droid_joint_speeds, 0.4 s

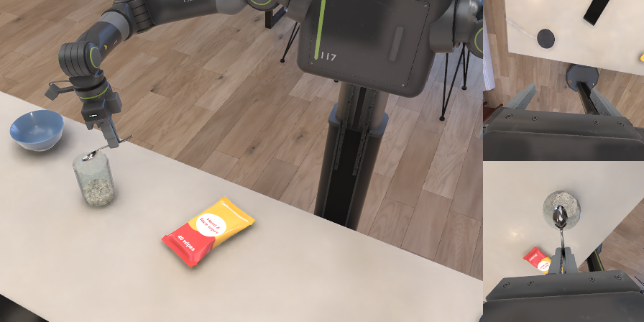R joints 7 69 102 -98 96 78, 415 -471 181, 2 21 -98, -89 -45 -11, 6. L joints 2 145 137 -45 55 -148, 312 319 383, 0 0 -100, 0 -100 0, 110. Torso joints 869. Camera 1096 121 965, -66 -27 -70, -39 92 1

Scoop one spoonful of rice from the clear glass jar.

[0.18, -0.15, -0.53, 0.30, 0.16, 0.06, 0.97, 0.00, 0.00, 0.00, 0.00, 0.00, 0.00, 0.00, 0.000]
